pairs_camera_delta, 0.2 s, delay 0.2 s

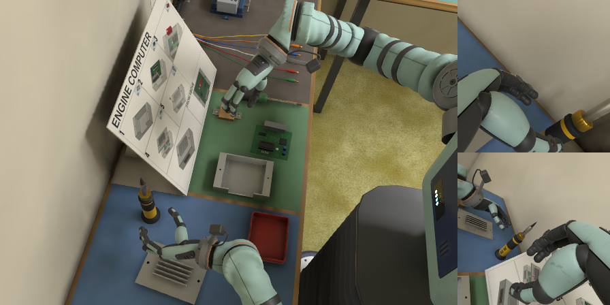R 27 -96 859, -23 65 72, -74 36 -57, 40, tips 13 13 104, 18 65 106, 3 66 105. L -150 148 866, -53 -66 54, 81 -57 11, 58, tips 13 -4 105, 18 -75 106, 3 -75 105. Base. Camera 1736, 6 -50 -86

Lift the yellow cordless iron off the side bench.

R: position x=+0 y=+0 z=+0 grip=+1 thumb thumb_x=+0 thumb_y=+1 thumb_z=+0 index index_x=+0 index_y=+0 index_z=+0 middle middle_x=+0 middle_y=+0 middle_z=+0 | L: position x=-23 y=-24 z=+43 rotation rx=+0.8 ry=-6.0 rz=-10.5 grip=-23 thumb thumb_x=+0 thumb_y=-12 thumb_z=-1 index index_x=+0 index_y=+8 index_z=-1 middle middle_x=+0 middle_y=+6 middle_z=+0 | base forward=+0 left=+0 turn_left=+0.0
